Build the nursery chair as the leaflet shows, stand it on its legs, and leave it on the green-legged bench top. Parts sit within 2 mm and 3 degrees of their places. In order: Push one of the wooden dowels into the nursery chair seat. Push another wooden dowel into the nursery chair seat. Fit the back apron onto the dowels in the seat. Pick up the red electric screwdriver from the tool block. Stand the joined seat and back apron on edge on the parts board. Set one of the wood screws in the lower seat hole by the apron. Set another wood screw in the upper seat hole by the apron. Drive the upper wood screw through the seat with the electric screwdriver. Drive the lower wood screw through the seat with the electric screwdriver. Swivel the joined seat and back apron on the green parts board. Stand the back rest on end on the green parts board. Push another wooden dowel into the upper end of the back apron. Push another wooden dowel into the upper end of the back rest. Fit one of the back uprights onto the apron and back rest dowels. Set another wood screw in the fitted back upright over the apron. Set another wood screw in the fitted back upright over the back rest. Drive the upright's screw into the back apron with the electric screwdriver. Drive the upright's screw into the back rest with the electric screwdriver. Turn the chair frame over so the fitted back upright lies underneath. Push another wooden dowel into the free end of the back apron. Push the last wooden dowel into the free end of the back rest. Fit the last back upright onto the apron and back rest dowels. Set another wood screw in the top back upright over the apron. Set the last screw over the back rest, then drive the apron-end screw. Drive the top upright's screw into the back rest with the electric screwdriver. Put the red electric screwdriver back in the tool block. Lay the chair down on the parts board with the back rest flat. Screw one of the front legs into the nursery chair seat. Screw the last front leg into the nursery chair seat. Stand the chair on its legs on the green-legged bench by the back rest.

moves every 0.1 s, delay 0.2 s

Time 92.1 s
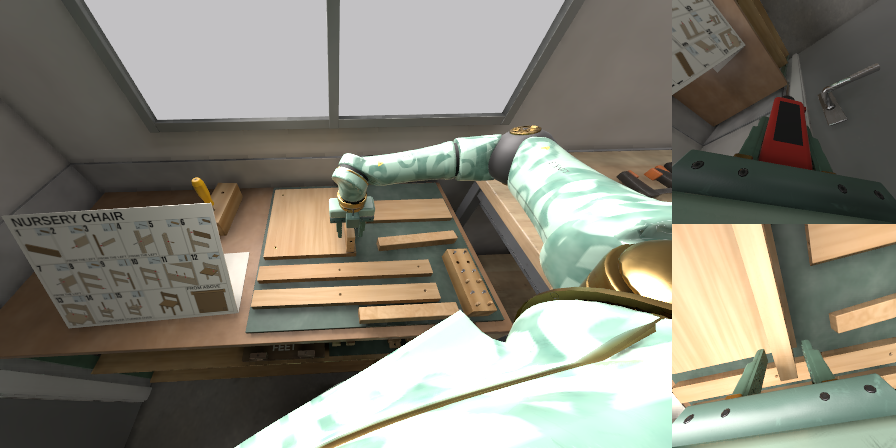C550 R509633347501600502600498507048e576554332 L296555256480596519433500426042e372519220 E473550

hold
hold
R500499499500500500460
R501500500500500500460
R501500500500500500460
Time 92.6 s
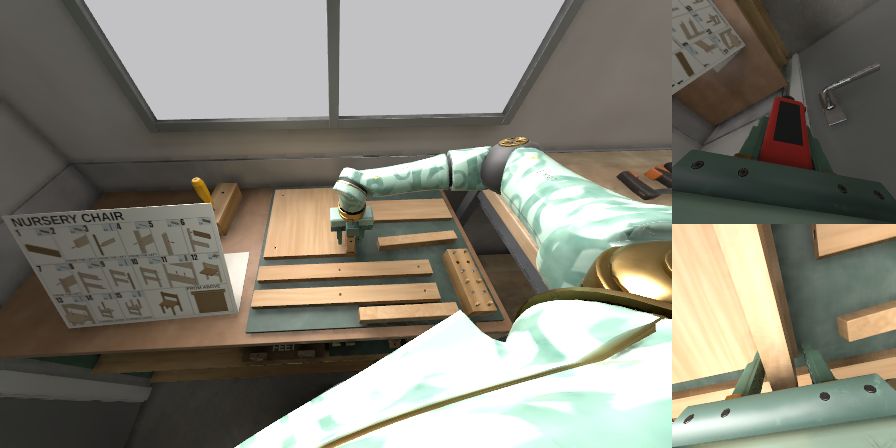C550 R510640347501600502600499507048e575558331 L296555256480596519433501426042e372519220 E473550

R501500500500500500490
R501500500500500499490
R501500500500500499490
hold
hold
